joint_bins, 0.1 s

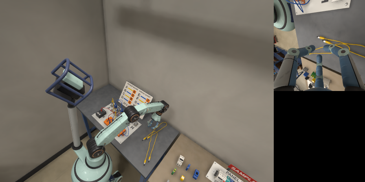R joints 17 42 57 -2 103 13, 472 -165 151, -50 7 -86, 74 -49 -47, 27, tips 0 -22 146, 19 11 146, -19 11 147. Torso joints 262. Base. Camera -209 -497 1191, 60 48 -64, 67 -74 7

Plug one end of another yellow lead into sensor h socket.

130 138 124 128 127 107 48 128 128 128 128 128 128 128 128 128 128 128 128 128
